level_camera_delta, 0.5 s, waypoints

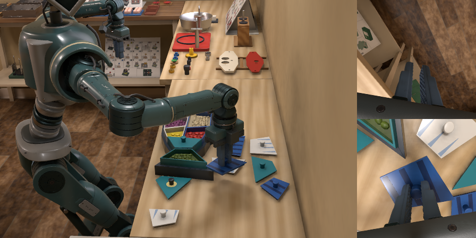R 104 758 1215, 0 100 1, 80 -1 60, 16. L -276 665 1929, 0 100 1, -69 -1 72, 12. Base. Camera 847, -2 45 89, 100 4 0

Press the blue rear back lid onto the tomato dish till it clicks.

R436471692499445500484 L500500500 B500500500
